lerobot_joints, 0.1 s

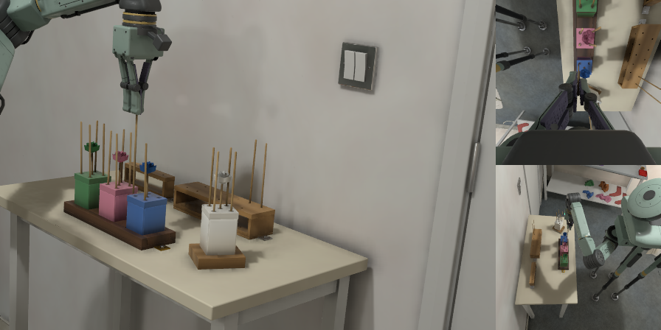R joints -57 115 54 115 50 107 16, 545 -67 272, 0 0 -100, 100 2 0, 2. Torso joints 617. Base. Camera -317 -1263 520, 68 69 -23, 72 -68 8
{"j1.pos": -56.7, "j2.pos": 115.4, "j3.pos": 53.8, "j4.pos": 115.4, "j5.pos": 49.8, "j6.pos": 107.3, "j7.pos": 15.5, "grip.pos": 2, "t1.pos": 616.8, "forward.pos": 0.0, "left.pos": 0.0, "turn_left.pos": 0.0}

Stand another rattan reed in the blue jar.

{"j1.pos": -56.2, "j2.pos": 115.3, "j3.pos": 54.6, "j4.pos": 115.1, "j5.pos": 50.5, "j6.pos": 107.0, "j7.pos": 15.8, "grip.pos": 0, "t1.pos": 616.8, "forward.pos": -0.2, "left.pos": 0.1, "turn_left.pos": 0.0}
